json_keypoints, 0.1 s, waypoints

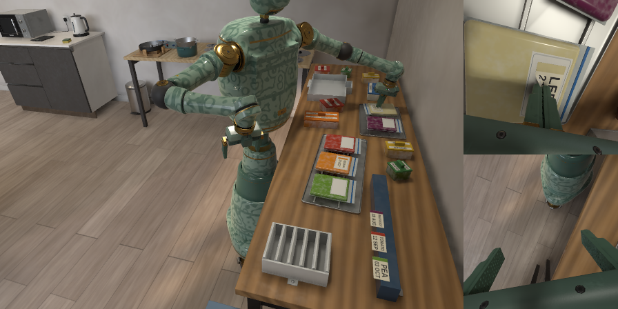R 294 -397 1094, -31 14 -94, 42 91 0, 110. L 306 647 908, -18 -13 -98, -79 -57 22, 0. Base. Camera 988 -1024 1702, -64 54 -55, 67 74 -6
{"right": {"points": [331.7, -414.7, 1206.5, 266.5, -456.2, 1094.0, 321.5, -338.4, 1093.8]}, "left": {"points": [326.5, 662.7, 1025.1, 297.5, 641.6, 910.2, 313.5, 653.0, 905.8]}, "base": [0.0, 0.0, 0.000]}

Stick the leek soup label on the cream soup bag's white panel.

{"right": {"points": [331.6, -414.9, 1207.3, 267.3, -456.4, 1094.3, 321.8, -338.4, 1094.8]}, "left": {"points": [326.2, 662.6, 1027.2, 297.6, 641.6, 912.1, 313.5, 653.0, 907.8]}, "base": [-0.2, 0.4, 0.001]}
